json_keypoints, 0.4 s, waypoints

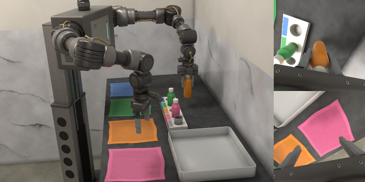R 461 -347 183, 0 0 -100, 0 -100 0, 110. L 542 242 145, 0 0 -100, 89 46 0, 43. Base. Camera 879 -1537 855, -32 87 -38, 94 32 -5
{"right": {"points": [461.2, -347.2, 303.3, 461.0, -282.3, 183.2, 460.9, -412.3, 183.3]}, "left": {"points": [542.8, 242.2, 265.1, 570.2, 256.7, 145.0, 514.7, 227.6, 145.2]}, "base": [0.0, 0.0, 0.000]}

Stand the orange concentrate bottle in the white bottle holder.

{"right": {"points": [460.7, -347.3, 303.4, 460.6, -282.4, 183.4, 460.6, -412.4, 183.4]}, "left": {"points": [567.1, 146.1, 267.5, 593.9, 159.3, 147.4, 540.6, 131.9, 147.5]}, "base": [0.0, 0.0, 0.001]}
